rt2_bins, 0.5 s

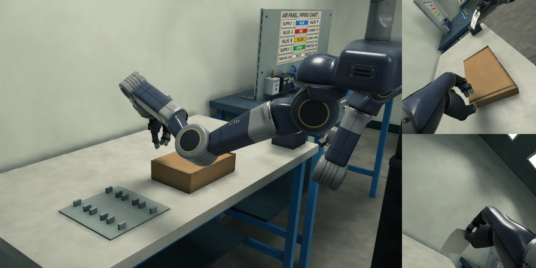R 433 -386 169, 97 -2 -26, 26 -1 97, 0, tips 14 43 123, 17 51 125, 6 45 63, -10 43 56, -22 42 51. L 619 148 150, 0 -1 -100, -17 99 -1, 21, tips 15 -29 124, 24 -65 125, 6 -65 125, -10 -40 66, -21 -39 59. Base. Camera -277 1097 610, 58 -75 -31, -78 -62 4

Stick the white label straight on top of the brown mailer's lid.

0 157 218 128 127 131 128 253 128 128 128 128 128 128 128 128 128 128 128 128 128 128 128 128 129 128 128 128 128 199 128 128 128 128 128 128 128 128 128 128 128 128 128 128 128 128 128 128
